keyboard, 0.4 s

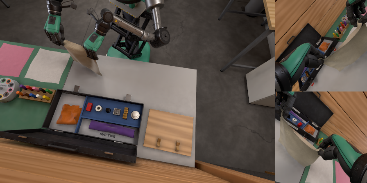R -415 649 536, -5 98 -20, -19 -20 -96, 0, tips 16 44 123, 21 56 126, 4 56 124, -13 51 121, -28 53 109. L -236 649 449, -13 98 -16, 64 21 74, 0, tips 13 -43 124, 22 -49 125, 2 -47 126, -12 -47 122, -27 -49 110. Base. Camera 1687, 1 94 35, 100 -1 0

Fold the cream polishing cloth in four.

R> d8 r20 w22 i2 e12 l1 L> a20 r21 s16 i1 e12 l1
